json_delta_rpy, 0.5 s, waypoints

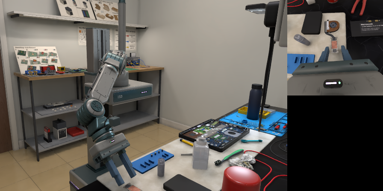R 719 -482 35, 68 8 -73, 11 -99 0, 40. Base. Camera 1150 -847 409, -69 69 -23, 70 71 2

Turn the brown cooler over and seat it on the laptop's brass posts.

{"arm": {"position": {"x": -1.8, "y": 3.2, "z": -18.5}, "rotation": {"roll": -0.6, "pitch": -0.3, "yaw": -0.6}}}
